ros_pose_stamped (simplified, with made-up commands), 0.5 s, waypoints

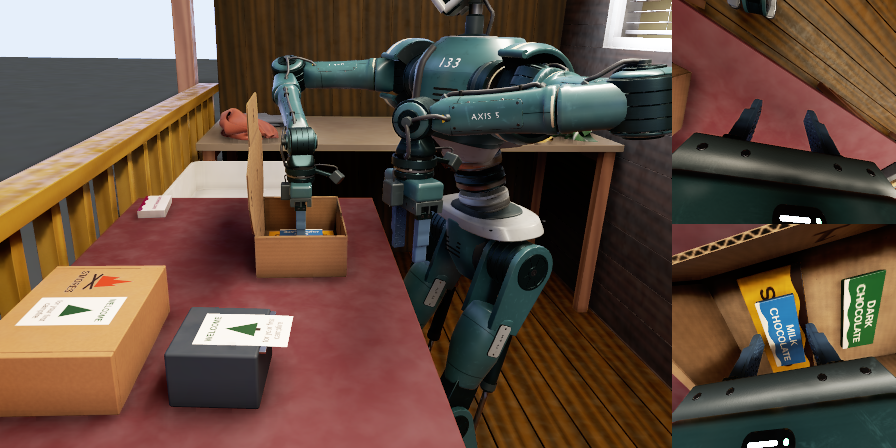R 380 -111 32, 0 0 -100, 31 95 0, 60. L 333 309 141, 1 0 -100, 0 100 0, 59. Base. Camera 761 1055 476, -35 -88 -33, -93 37 1
right_pose: {position: {x: 0.3804, y: -0.1111, z: 0.0324}, orientation: {x: 0.156, y: 0.988, z: 0.000, w: 0.002}}
right_gripper: {position: 0.0595}
left_pose: {position: {x: 0.3330, y: 0.3085, z: 0.1408}, orientation: {x: 0.000, y: 1.000, z: -0.001, w: 0.004}}
left_gripper: {position: 0.0594}
base: {forward: 0.0000, left: 0.0000, turn_left: 0.000}

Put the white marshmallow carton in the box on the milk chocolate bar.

right_pose: {position: {x: 0.3791, y: -0.1175, z: 0.0941}, orientation: {x: 0.152, y: 0.988, z: 0.001, w: 0.003}}
left_pose: {position: {x: 0.3328, y: 0.3084, z: 0.1409}, orientation: {x: 0.000, y: 1.000, z: -0.001, w: 0.004}}
base: {forward: 0.0000, left: 0.0001, turn_left: 0.000}
